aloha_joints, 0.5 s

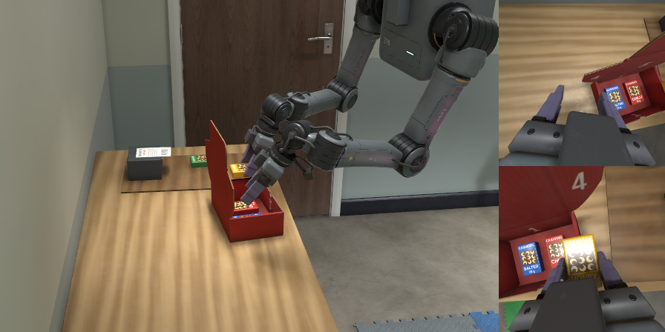R joints 9 13 -34 103 9 -84 32, 502 -118 113, 42 -5 -91, -9 -100 1, 58. L joints 17 -5 15 97 -66 -75 27, 584 182 189, 53 -26 -81, -44 -90 0, 66. Torso joints 554. Base. Camera 1010 1579 948, -26 -87 -42, -96 29 1
[0.288, -0.090, 0.258, 1.690, -1.149, -1.307, 0.477, 0.70, 0.148, 0.225, -0.596, 1.800, 0.162, -1.463, 0.550, 0.61, 0.554, 0.000, 0.000, 0.000]

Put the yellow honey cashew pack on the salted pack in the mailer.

[0.289, -0.091, 0.260, 1.689, -1.151, -1.307, 0.477, 0.70, 0.367, 0.049, -0.818, 1.517, 0.207, -1.440, 0.641, 0.58, 0.554, 0.000, 0.000, 0.000]
